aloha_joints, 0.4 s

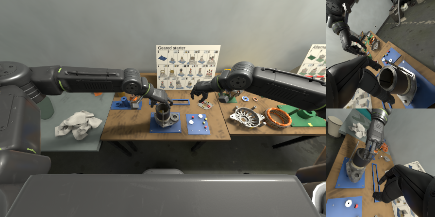R joints 85 66 -91 123 83 -50 4, 450 -161 217, 0 0 -100, 57 82 0, 12, tips 12 22 105, 13 57 106, 6 36 62, -8 34 55, -18 33 50. L joints 92 39 -104 117 86 -38 -16, 432 9 186, 16 -2 -99, 1 100 -2, 76, tips 12 5 105, 19 -82 106, 5 -85 106, -9 -36 47, -18 -36 43. Torso joints 746. Base. Head 0 56. Camera 125 -2 624, 56 0 -83, 0 -100 0
[1.602, 0.685, -1.822, 2.038, 1.498, -0.671, -0.276, 0.94, 0.012, 0.005, 0.105, 0.019, -0.082, 0.106, 0.005, -0.085, 0.106, -0.009, -0.036, 0.047, -0.018, -0.036, 0.043, 1.485, 1.145, -1.580, 2.155, 1.449, -0.871, 0.069, 0.15, 0.012, 0.022, 0.105, 0.013, 0.057, 0.106, 0.006, 0.036, 0.062, -0.008, 0.034, 0.055, -0.018, 0.033, 0.050, 0.746, 0.000, 0.000, 0.000, 0.000, 0.978]

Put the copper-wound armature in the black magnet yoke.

[1.616, 0.865, -1.814, 2.086, 1.636, -0.704, -0.482, 1.00, 0.012, 0.008, 0.105, 0.020, -0.086, 0.105, 0.005, -0.087, 0.106, -0.009, -0.034, 0.051, -0.018, -0.034, 0.046, 1.477, 1.144, -1.585, 2.152, 1.441, -0.862, 0.068, 0.15, 0.012, 0.022, 0.105, 0.012, 0.057, 0.106, 0.006, 0.036, 0.062, -0.008, 0.034, 0.055, -0.017, 0.033, 0.050, 0.750, 0.000, 0.000, 0.000, 0.001, 0.976]
